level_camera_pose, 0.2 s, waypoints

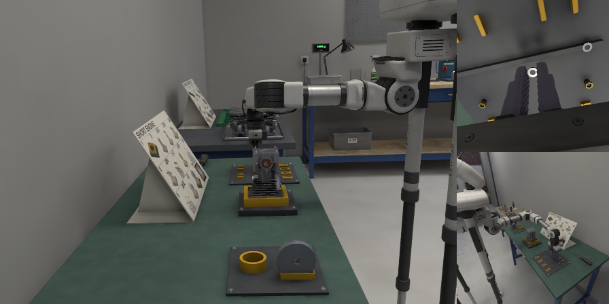R 87 411 1567, -1 100 1, 5 -1 100, 11. Base. Camera 1290, -1 23 97, 100 4 0
R522603642499600501505499600011 B500500500

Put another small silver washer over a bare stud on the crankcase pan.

R523596630499600501505500600010
